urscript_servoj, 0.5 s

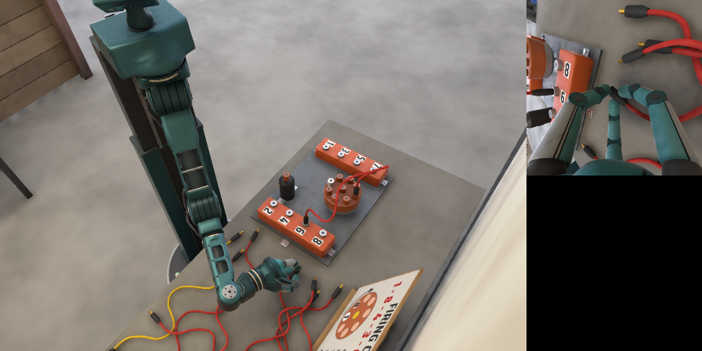R joints 16 24 60 82 -106 81, 485 91 43, -1 70 -72, 1 -72 -70, 15, tips 0 -16 157, 14 8 152, -13 8 152. Torso joints 709. Base. Camera 943 -224 1180, -56 31 -77, 56 83 -8
servoj([0.2875, 0.4113, 1.0416, 1.4272, -1.8533, 1.4162])
rq_move(229)
set_thumb([0.000, -0.016, 0.157])
set_index([0.014, 0.008, 0.152])
set_middle([-0.013, 0.008, 0.152])
set_torso([0.709])
set_base([0.000, 0.000, 0.0000])

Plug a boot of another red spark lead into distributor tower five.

servoj([0.3057, 0.3756, 1.2483, 1.5162, -1.8733, 1.6072])
rq_move(255)
set_thumb([0.000, -0.012, 0.152])
set_index([0.002, 0.003, 0.146])
set_middle([-0.002, 0.002, 0.146])
